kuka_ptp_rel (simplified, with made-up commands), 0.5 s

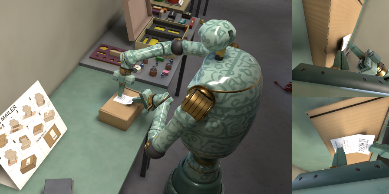R joints 77 20 -84 73 109 -82 -17, 539 -40 901, -1 34 -94, -100 -2 0, 0. L joints 28 11 -69 111 0 -91 5, 444 -36 904, 85 -19 -49, 50 0 87, 0. Torso joints 350. Base. Camera -161 1378 2115, 29 -74 -61, -89 -43 11

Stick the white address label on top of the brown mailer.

R: PTP_REL {A1 -1.68, A2 -0.98, A3 0.02, A4 -2.13, A5 -1.40, A6 1.36, A7 -1.82}
L: PTP_REL {A1 -0.02, A2 -0.03, A3 -0.07, A4 -0.34, A5 -0.15, A6 0.30, A7 0.10}
L: GRIP(0.2)
